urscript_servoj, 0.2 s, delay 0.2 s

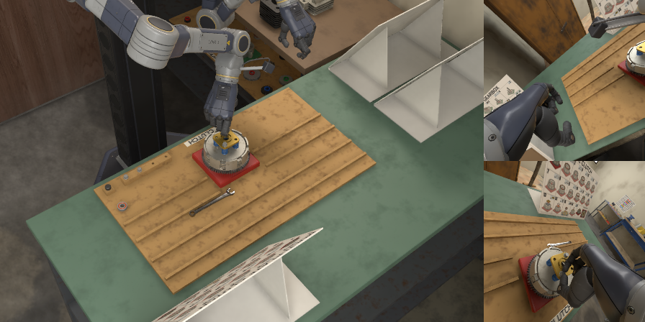R joints -7 86 -120 87 67 -94 152, 423 -16 109, 2 -3 -100, 63 -78 4, 0, tips 17 35 105, 19 56 108, 7 45 63, -10 43 56, -22 42 51. L joints -4 2 25 136 12 -102 -15, 363 259 203, 0 0 -100, -100 -1 0, 24, tips 16 -20 106, 16 -74 108, 6 -44 74, -10 -40 66, -22 -39 59. Torso joints 634. Base. Camera 1306 -699 1303, -49 42 -76, 61 79 3
servoj([-0.1277, 1.4957, -2.0937, 1.5132, 1.1630, -1.6393, 2.6504]) # right
rq_move(255) # right
set_thumb([0.017, 0.035, 0.105]) # right
set_index([0.019, 0.056, 0.108]) # right
set_middle([0.007, 0.045, 0.063]) # right
set_ring([-0.010, 0.043, 0.056]) # right
set_little([-0.022, 0.042, 0.051]) # right
servoj([-0.0679, 0.0413, 0.4407, 2.3695, 0.2114, -1.7858, -0.2603]) # left
rq_move(191) # left
set_thumb([0.016, -0.020, 0.106]) # left
set_index([0.016, -0.074, 0.108]) # left
set_middle([0.006, -0.044, 0.074]) # left
set_ring([-0.010, -0.040, 0.066]) # left
set_little([-0.022, -0.039, 0.059]) # left
set_torso([0.634])
set_base([0.000, 0.000, 0.0000])

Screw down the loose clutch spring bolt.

servoj([-0.1894, 1.4095, -1.9535, 1.2184, 1.3830, -1.8176, 2.9120]) # right
rq_move(254) # right
set_thumb([0.018, 0.041, 0.102]) # right
set_index([0.020, 0.048, 0.103]) # right
servoj([-0.0672, 0.0459, 0.4412, 2.3704, 0.2113, -1.7917, -0.2612]) # left
rq_move(190) # left
set_ring([-0.010, -0.041, 0.066]) # left
set_little([-0.021, -0.039, 0.060]) # left
set_torso([0.633])
set_base([0.000, 0.000, 0.0003])
